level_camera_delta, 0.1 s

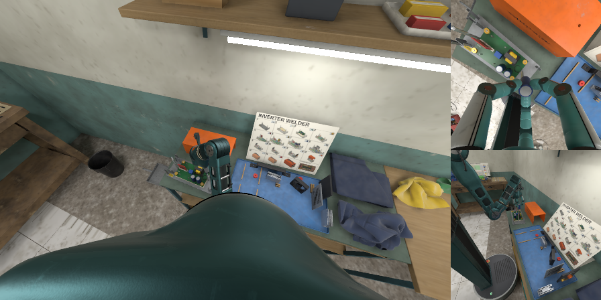R -95 638 331, -1 98 20, 97 5 -22, 18, tips 0 -17 152, 14 8 151, -16 9 151. Base. Camera 843, 0 84 54, 100 0 0

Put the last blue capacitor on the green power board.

R478541500500499501485t500523487i474484482m527483480
